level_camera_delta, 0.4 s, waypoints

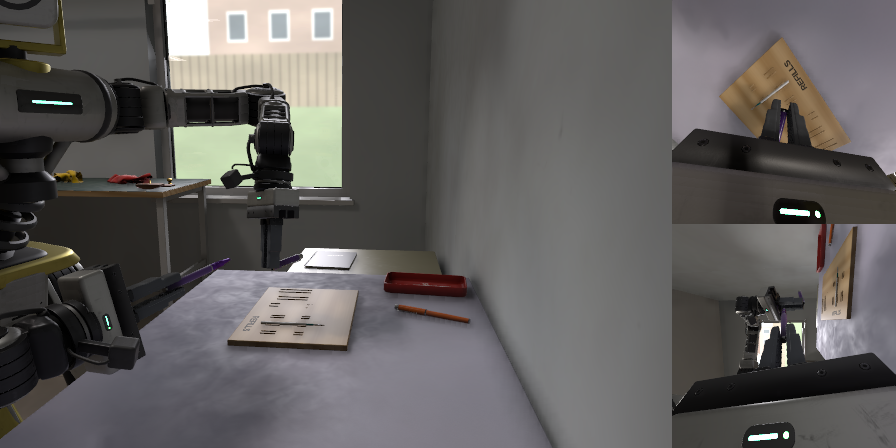R -210 194 603, 51 -10 86, 20 98 -1, 8. L -112 219 820, -3 98 -21, -54 16 83, 11. Base. Camera 334, 0 19 98, 100 0 0

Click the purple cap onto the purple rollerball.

R500500500501500501492 L483459436488470496489 B500500500
